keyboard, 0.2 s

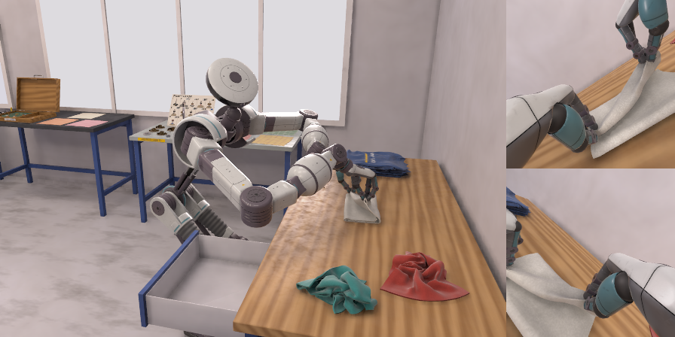R 490 682 1699, 21 98 2, 98 -21 7, 0, tips 21 47 154, 30 63 155, 7 63 154. L 484 736 1923, 33 94 -9, -91 34 24, 0, tips 21 -44 153, 31 -64 155, 5 -63 153. Base. Camera 1587, 0 31 95, 100 0 0

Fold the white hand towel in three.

R> a14 f6 s5 e4 l2
